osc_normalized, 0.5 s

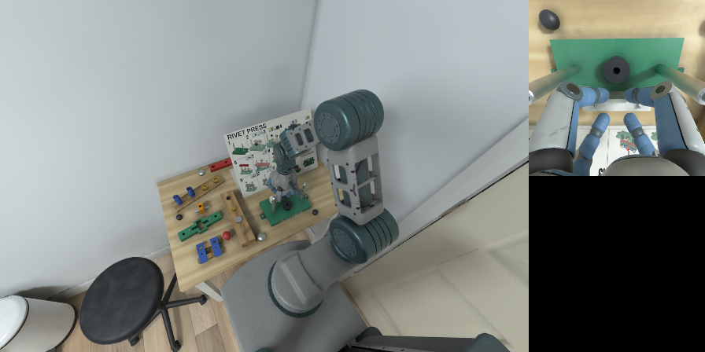R 393 -163 66, 1 -2 -100, 73 68 0, 38, tips 0 -29 156, 29 0 156, 0 29 156, -29 0 156. Base. Head -28 52. Camera 6 128 793, 54 -29 -79, -47 -88 0

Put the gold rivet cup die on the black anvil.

[-0.001, 0.000, 0.049, 0.000, 0.000, 0.000, 0.48, 0.000, -0.006, 0.007, 0.008, 0.000, 0.007, 0.000, 0.001, 0.006, 0.002, 0.000, 0.007, 0.000, 0.000, 0.000, 0.000, 0.000]
